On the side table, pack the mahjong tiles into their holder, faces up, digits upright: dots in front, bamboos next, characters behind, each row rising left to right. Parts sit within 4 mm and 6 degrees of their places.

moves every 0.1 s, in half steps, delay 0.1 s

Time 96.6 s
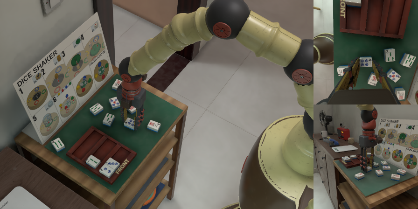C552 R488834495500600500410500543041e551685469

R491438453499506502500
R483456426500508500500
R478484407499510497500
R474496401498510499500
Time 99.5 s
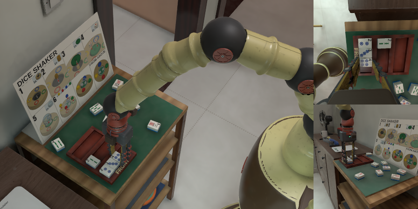C552 R478834457500600500416500554041e546684448

hold
R502496501
hold
hold
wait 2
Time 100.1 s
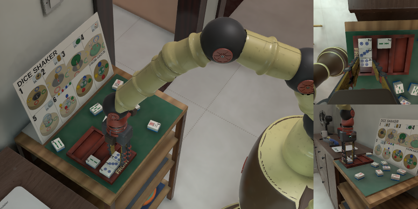C552 R478834457500600500416500554041e546684448

hold
hold
hold
R504496502500500500510
R504496502500500500507
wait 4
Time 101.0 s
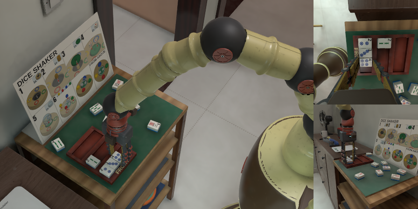C552 R478834458501600500416500554048e546684448

R502494501
R502482501499500502500
R501472509499502502506
R499466539500510500500
R497470572500520500500
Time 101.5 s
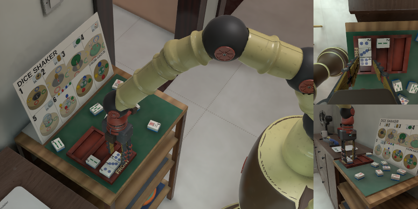C552 R478830459500600500417500555048e548682450

R492480594500526500500
R492492600500528500500
R493498603500528500500
R493496603500528500500
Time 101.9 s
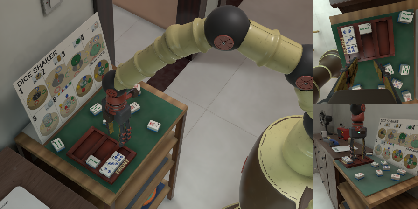C552 R476827476500600500427500568054e548683458

R493496603502526501500
R493496603502526501500
R494498599502528501500
R493498597502526501500
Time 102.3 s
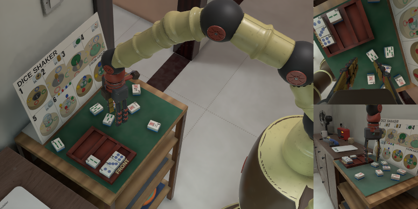C552 R474828498500600499442501582054e548688470

R495502582502522501500
R496506563502518501500
R500508537502510501500
R501510518502506501500
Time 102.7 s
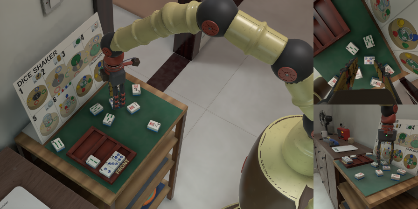C552 R472829516500600499457501590054e546693479

hold
hold
R502496501
hold
